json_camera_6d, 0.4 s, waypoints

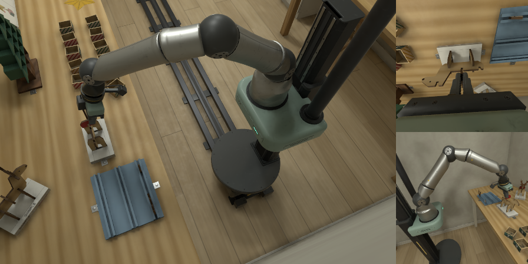R -360 -42 971, -31 56 77, 38 81 -44, 5. Base. Camera 1816, 3 -48 -87
{"arm": {"position": [-0.360, -0.042, 0.971], "rotation": [0.869, -0.158, 0.468, 0.385, 0.812, -0.440], "gripper": 0.005}, "base": [0.000, 0.000, 0.000]}

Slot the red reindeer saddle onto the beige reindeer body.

{"arm": {"position": [-0.360, -0.039, 0.977], "rotation": [0.869, -0.159, 0.469, 0.386, 0.811, -0.439], "gripper": 0.000}, "base": [0.000, 0.000, 0.000]}
